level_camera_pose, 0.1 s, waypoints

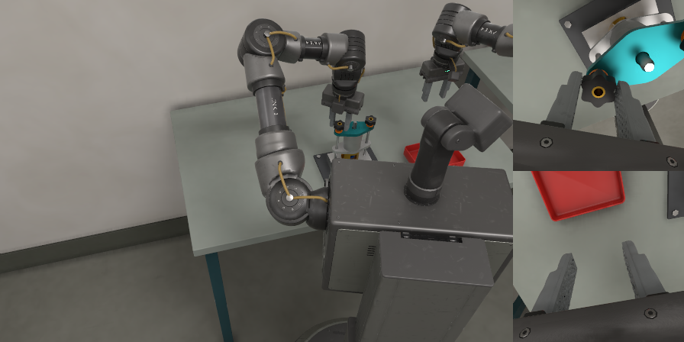R 505 938 1134, 0 100 0, -97 0 -25, 48. L 214 973 1054, 0 100 0, 89 0 -45, 34. Base. Camera 1172, -3 74 67, 100 4 0
R626734533500600500403500475048 L553743514500600500589500455034 B500500500

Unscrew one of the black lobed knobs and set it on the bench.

L553743514500600500589500454046
